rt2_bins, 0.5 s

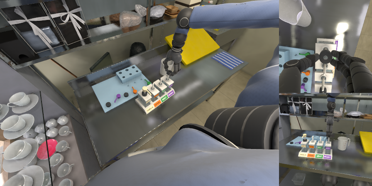R 609 -505 231, 0 0 -100, -97 -25 -1, 33, tips 0 -30 177, 15 26 178, -15 25 178. Head -24 53. Camera 123 -39 801, 55 -23 -80, -40 -92 0

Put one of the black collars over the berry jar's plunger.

0 128 128 103 128 128 128 225 128 128 128 128 128 128 128 128 128 128 128
